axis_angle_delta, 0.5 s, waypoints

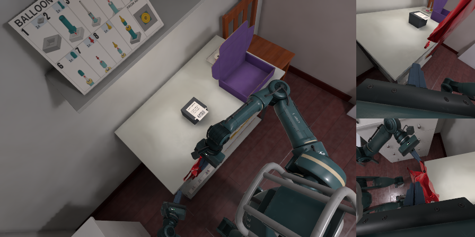R 374 13 318, 6 50 -86, 100 -1 6, 2. L 418 168 114, 45 -72 -53, -85 -52 0, 0. Base. Camera 162 118 1247, 43 -19 -88, -71 -67 -20

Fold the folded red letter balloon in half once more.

right position: -1.7 0.1 -0.1; rotation: 0.00 1.00 -0.01 8.3; gripper: 0.0
base: 0.0 0.0 0.0
